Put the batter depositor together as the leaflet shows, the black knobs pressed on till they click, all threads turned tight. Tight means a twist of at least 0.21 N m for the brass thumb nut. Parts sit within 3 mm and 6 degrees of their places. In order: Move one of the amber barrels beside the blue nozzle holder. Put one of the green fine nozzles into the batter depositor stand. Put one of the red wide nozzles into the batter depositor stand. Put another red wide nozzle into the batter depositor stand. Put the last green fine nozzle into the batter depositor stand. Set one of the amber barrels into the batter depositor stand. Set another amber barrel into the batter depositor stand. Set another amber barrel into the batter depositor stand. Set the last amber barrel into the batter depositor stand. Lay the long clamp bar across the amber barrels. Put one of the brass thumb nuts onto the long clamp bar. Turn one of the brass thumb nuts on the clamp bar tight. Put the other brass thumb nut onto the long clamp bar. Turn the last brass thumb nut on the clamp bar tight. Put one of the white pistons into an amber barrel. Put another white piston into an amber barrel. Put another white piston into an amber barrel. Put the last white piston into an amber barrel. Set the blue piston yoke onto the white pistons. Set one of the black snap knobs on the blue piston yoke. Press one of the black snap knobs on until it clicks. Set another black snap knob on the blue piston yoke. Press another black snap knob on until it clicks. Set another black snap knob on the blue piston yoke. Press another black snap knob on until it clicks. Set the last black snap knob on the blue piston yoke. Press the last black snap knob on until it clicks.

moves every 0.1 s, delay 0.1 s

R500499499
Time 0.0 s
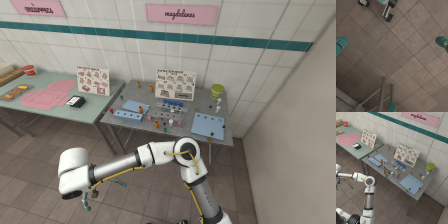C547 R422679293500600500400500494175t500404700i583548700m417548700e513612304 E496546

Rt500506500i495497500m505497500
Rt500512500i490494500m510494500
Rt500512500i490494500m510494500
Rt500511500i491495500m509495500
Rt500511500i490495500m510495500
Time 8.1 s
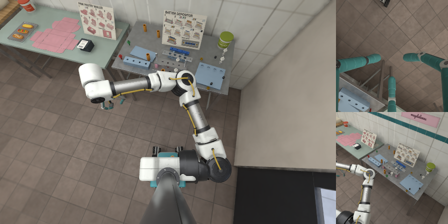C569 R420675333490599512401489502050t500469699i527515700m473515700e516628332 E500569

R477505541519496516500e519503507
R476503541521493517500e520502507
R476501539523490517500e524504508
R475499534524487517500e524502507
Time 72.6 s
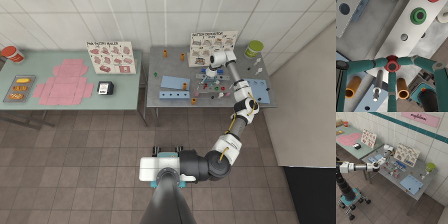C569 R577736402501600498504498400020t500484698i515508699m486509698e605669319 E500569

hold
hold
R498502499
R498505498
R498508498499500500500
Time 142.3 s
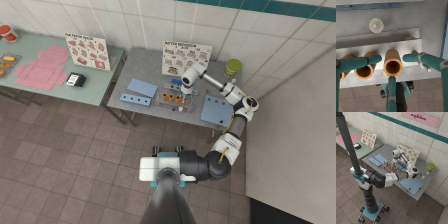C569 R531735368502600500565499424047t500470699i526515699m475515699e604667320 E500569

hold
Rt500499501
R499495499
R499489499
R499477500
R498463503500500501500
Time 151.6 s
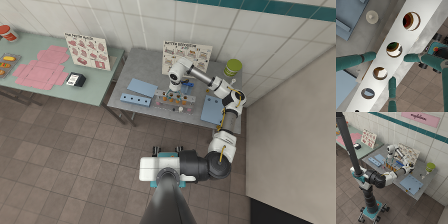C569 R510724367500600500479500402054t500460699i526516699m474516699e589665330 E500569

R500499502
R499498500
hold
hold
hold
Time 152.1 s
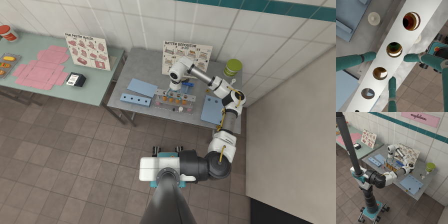C569 R511724369499600500478500403054t500460699i526516699m474516699e589666330 E500569

hold
R499498499500499499500
R499500499
R499502499
R499504499
R499505498
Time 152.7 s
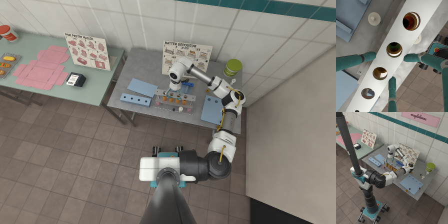C569 R511725369500600499479499402054t500460699i526516699m474516699e589666330 E500569

R499505498
R499505499
R499506499
R499506499
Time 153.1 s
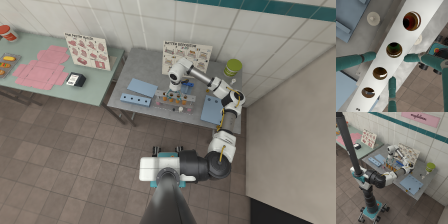C569 R511727369500600499479499402054t500460699i526516698m474516699e589667330 E500569

R499498499
hold
hold
hold
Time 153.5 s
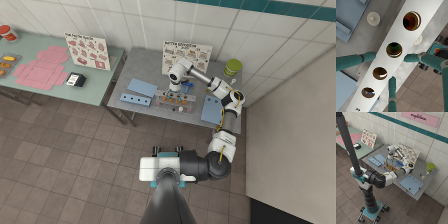C569 R511727369500600500479500402054t500460699i526515698m474516698e589667330 E500569

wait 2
R499498498500501500500
R499499498
R500499498
R501499498
hold
R501499499
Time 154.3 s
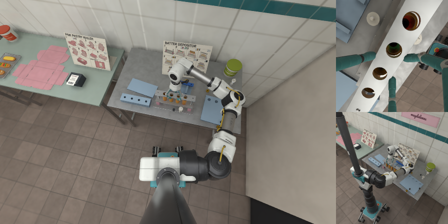C569 R511727369500600499478499402054t500460699i526515698m474515699e589667330 E500569

R500499500
R498499500
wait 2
R500499500
R502499500
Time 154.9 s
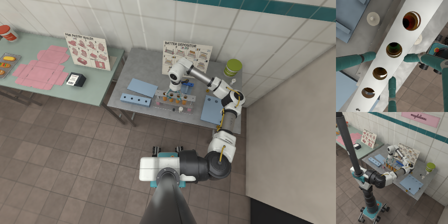C569 R511727369500600499478499402054t500460699i526515698m474516699e589667330 E500569

hold
hold
R500499499
R499499498
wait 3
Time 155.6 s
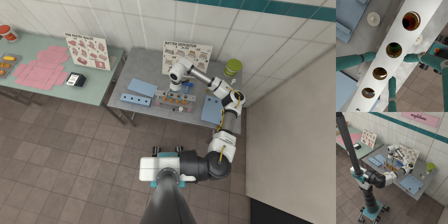C569 R511727369500600499478499402054t500460699i526515698m474515699e590667330 E500569

R499501498
R499504498
R499506498
R499498499
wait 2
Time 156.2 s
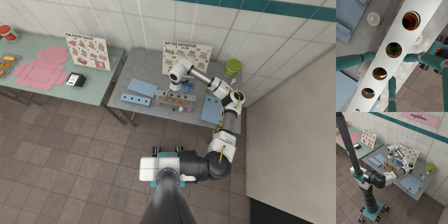C569 R511728369500600500478500402054t500459699i526515698m474515698e589667330 E500569

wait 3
R501499499
hold
R500500499
R498500499
hold
hold
R500499498
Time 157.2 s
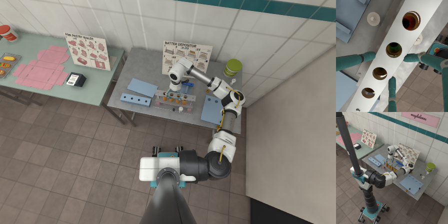C569 R511727369500600499478499402054t500460699i526515698m474515698e589667330 E500569

R501499497
R502499497
R501499497
R499499497
R497499497
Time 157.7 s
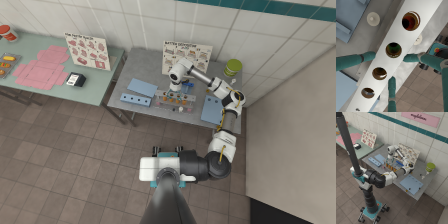C569 R511727369500600500478500402054t500459699i525515698m474515699e590667330 E500569

hold
hold
R499498500
R500498500
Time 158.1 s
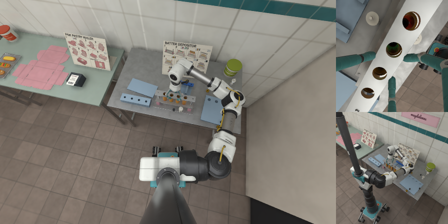C569 R511728368500600499478499403054t500459699i526515699m474515698e589667330 E500569

hold
R500497500501500500500
R500497499
hold
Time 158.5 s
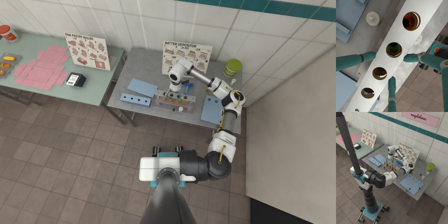C569 R511728369500600499478499402054t500460699i526515699m474515699e589667330 E500569

hold
R500498499
R500500499
R500503500
R500505500
R500506500
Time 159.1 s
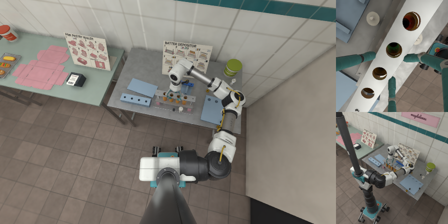C569 R511728369500600500478500402054t500460699i526515699m474515698e590667330 E500569

R500506500
R499498499
hold
hold
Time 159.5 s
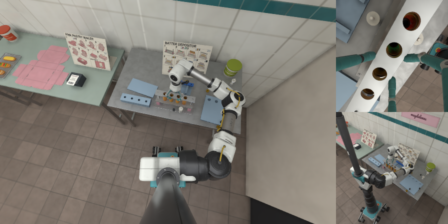C569 R511729369500600500478500402054t500460699i526515699m474515698e590668330 E500569

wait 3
R499499499
R498499498499500499500
R500499499
R502499499
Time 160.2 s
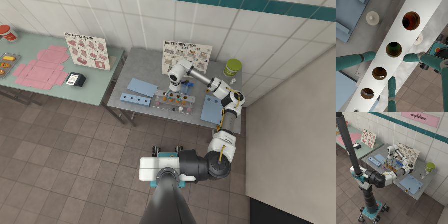C569 R511729369500600500478500403054t500460699i526515699m474515698e590668330 E500569

hold
hold
R500499500
R498499501
hold
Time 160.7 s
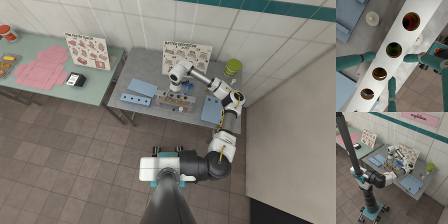C569 R511729369500600499478499402054t500460699i525515699m474515698e590668330 E500569

hold
R500499501
R502499501
R503499501
hold
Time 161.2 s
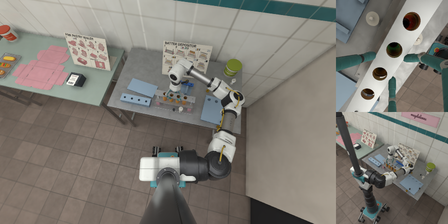C569 R511729369500600499478499402054t500460699i526516699m474516698e589668330 E500569

R501500500
R499500499
hold
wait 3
R500503499
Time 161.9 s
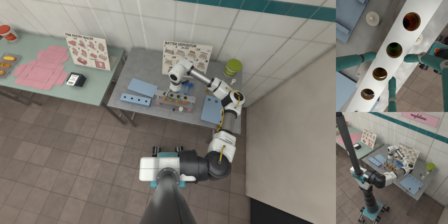C569 R511729369500600499478499402054t500460699i525516699m474516698e590668330 E500569

R500505499
R500507499
R499498499500500500500
hold
hold
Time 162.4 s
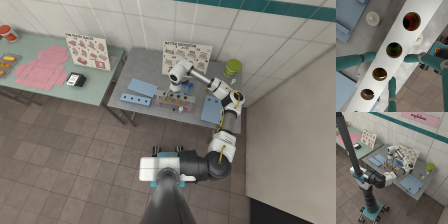C569 R511729369500600500478500402054t500460699i525516699m474515698e590668330 E500569

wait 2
Rt500518497i499488498
R500499500
R501499500
R502500501501501499500
R500500501
R498500501
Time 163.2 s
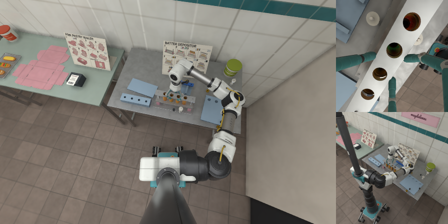C569 R511729369500600499478499402054t500460699i525516699m474516698e590668330 E500569

R497500501
Rt500517497i488492496m512492496
R500500499500500500500
R502499497t500516497i488491496m510490497
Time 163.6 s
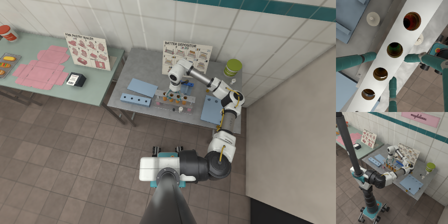C569 R511729370501600500477500403054t500461699i526517699m475517698e589668330 E500569

R502499496i492489497m507488498
Ri494489498m506488498
R499499497
R496499497i493491498m508491498
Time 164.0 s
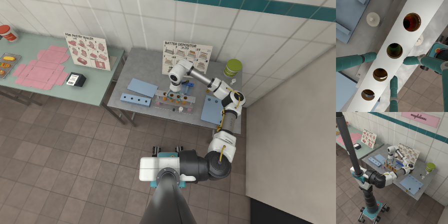C569 R511729369500600500478500403050t500461699i521517697m478517697e590668329 E500569

hold
hold
R499497499
R500497500
hold
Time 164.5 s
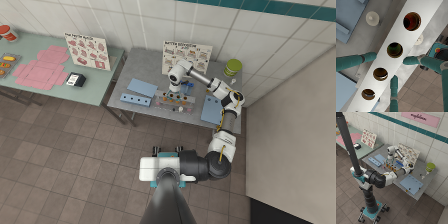C569 R511730369500600500477500403049t500461699i521517698m479517698e589668329 E500569

hold
R500498499
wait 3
R499500499
R499502499
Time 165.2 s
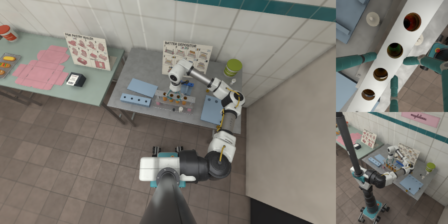C569 R511729369500600500478500403049t500462699i521517698m479517698e589668329 E500569

R499503498
R499503498
hold
hold
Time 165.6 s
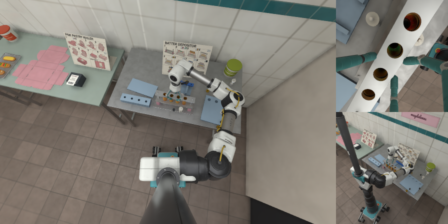C569 R511731369500600500478500403049t500462699i521517698m479517698e589668329 E500569

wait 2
R499499499t500509499i496495499m504495499
Rt500501500i500499500m500499500
Rt500499500i501500500m499500500
Rt500499500i502500500m498500500
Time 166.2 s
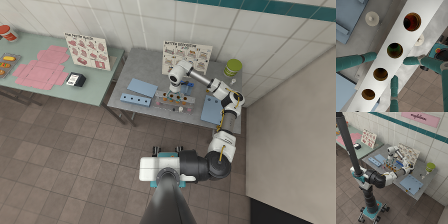C569 R511731369500600500478500403050t500461699i521518698m479518698e589669329 E500569

Rt500498500i502501500m498501500
Rt500498500i503501500m497501500
Rt500492500i513505501m487505501
Rt500489500i517506501m483506501
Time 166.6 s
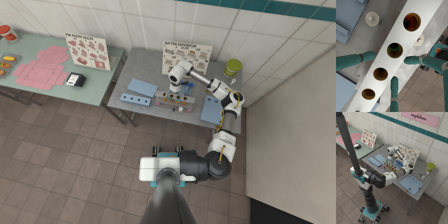C569 R511731369500600500477500403057t500458699i524520698m476520698e589669329 E500569

Rt500493500i514504501m486504501
Rt500499500i507501500
Rt500503500i503500500m497500500
hold
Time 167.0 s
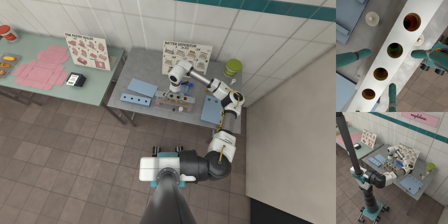C569 R511731369500600500477500403084t500450699i541524699m459524699e589669330 E500569

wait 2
R499496499
R500490499
R505483501500498500500t500505500i496497500m504497500
R516477507500495500500t500511500i491494500m509494500
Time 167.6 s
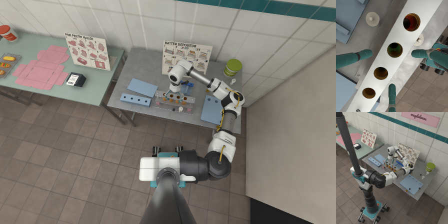C569 R511730369500600500478500403084t500452699i541524699m458524699e589668330 E500569

R531478514500491501500t500512500i490494500m510494500
R546485521500488501500t500512500i490494500m510494500
R556494525500485500500t500511500i490494500m510494500
R561499528500484500500t500504499i495497499m506497499
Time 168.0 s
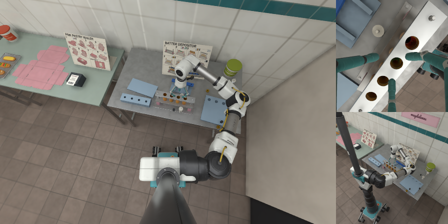C569 R522724374500600500487500401054t500467699i529517699m471517699e595665327 E500569

R561504529501483500500t500500501i500500501m501500500
R561510528501484500500t500500501i500500501m501500500
R559518527501484499500t500507499i493496499m507496499
R557526525500485499500t500502500i498499500m501499501
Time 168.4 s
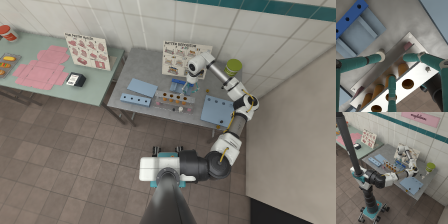C569 R541726384499600500506500400046t500471700i526515700m475515699e603664322 E500569

R554532525500485499500t500503499i496498499m503498499
R552536524501486500500t500498501i502501501m498501501
R551538524501486500500
R551539523501487500500
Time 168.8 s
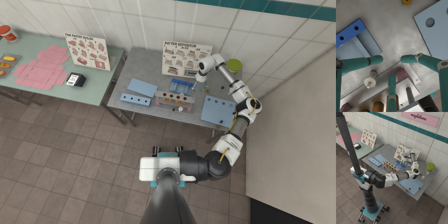C569 R559737392499600499522499403040t500473699i522513699m478513699e607666318 E500569

R552539523501487499500
R552539523501486499500
R550538522501486499500
R546535521501487499500
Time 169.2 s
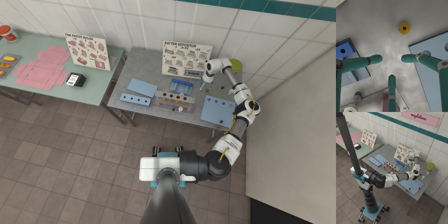C569 R576750400499600499537499407042t500472700i523513700m477514700e608670317 E500569

R539529517501489500500
R529522512501492500500
R519513507
R508506503501498499500
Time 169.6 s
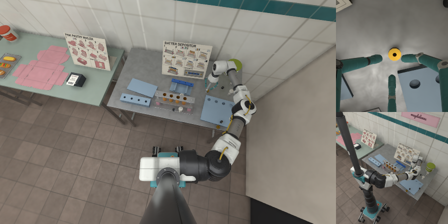C569 R589760406499600499548500412042t500472700i523513700m477514700e604673318 E500569

R502501501501499499500
hold
hold
hold
R499503498
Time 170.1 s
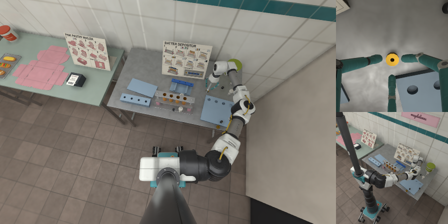C569 R590761407500600500549500413042t500472700i523513700m477514700e603674319 E500569

R499508498
R499514498
R498518499
R498517499
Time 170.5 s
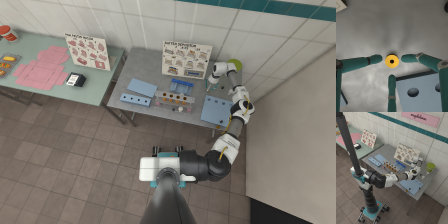C569 R590764406500600500549500413042t500472700i523513700m477514700e603675319 E500569

R499513499
R499507499
hold
hold
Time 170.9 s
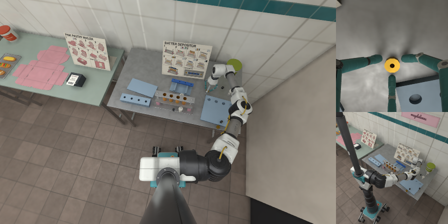C569 R590769407500600500549500413042t500472700i523513700m477514700e601677319 E500569

R499499498t500504500i497498500m503498500
Rt500506500i495497500m505497500
Rt500506500i495497500m505497500
Rt500505500i495497500m505497500
